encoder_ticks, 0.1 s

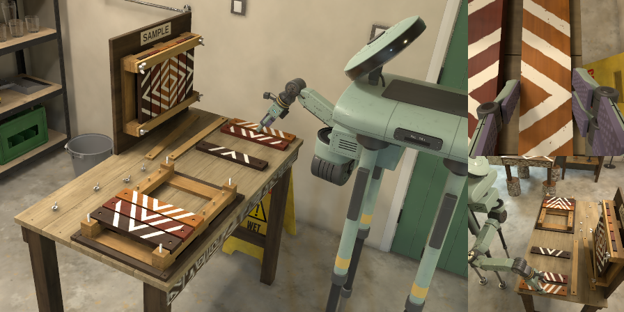R joints 99 76 -69 98 -98 81 -7, 659 -425 32, 51 0 -86, 1 -100 0, 54. Torso joints 589. Base. Camera -100 1442 1006, 37 -79 -49, -88 -46 7
3176,2917,1261,3157,931,2972,1973,54,589,0,0,2048

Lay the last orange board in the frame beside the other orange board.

3174,2926,1268,3156,938,2978,1976,40,590,0,0,2048
